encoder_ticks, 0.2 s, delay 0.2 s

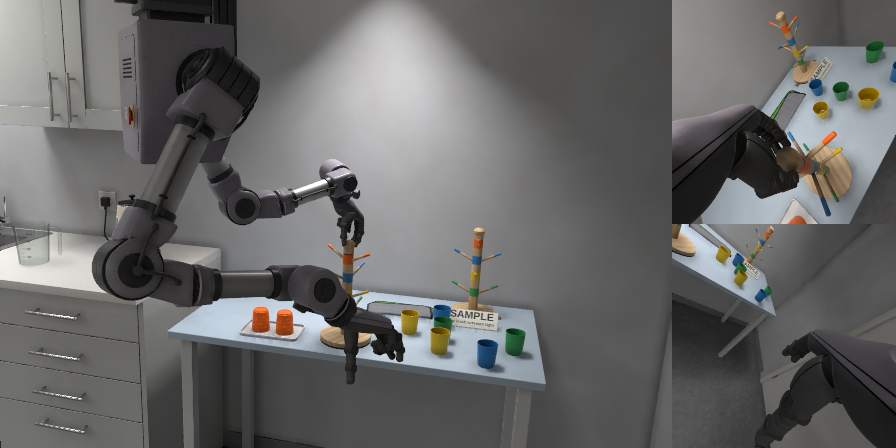R joints -37 13 121 2 -37 -5, 303 -328 1044, 17 -17 -97, 97 22 13, 96, tips 15 -12 123, 26 105 124, 5 106 125, -11 40 66, -27 37 59. L joints 24 1 81 -10 -82 25, 573 303 1116, -19 -9 -98, -88 -42 21, 32, tips 15 -24 124, 23 -71 125, 5 -71 125, -11 -40 61, -27 -38 56. Torso joints 746. Base. Camera -251 -1255 1568, 44 87 -22, 90 -44 3
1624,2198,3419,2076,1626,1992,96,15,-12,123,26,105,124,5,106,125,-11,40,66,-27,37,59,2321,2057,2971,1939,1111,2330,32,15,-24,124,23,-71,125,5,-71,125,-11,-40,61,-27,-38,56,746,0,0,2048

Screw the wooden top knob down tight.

1624,2199,3419,2075,1626,1993,96,15,-12,123,26,105,124,5,106,125,-11,40,66,-27,37,59,2348,2142,2969,2282,1075,1717,17,16,-39,120,22,-62,123,5,-63,122,-11,-40,58,-27,-38,54,746,0,0,2048
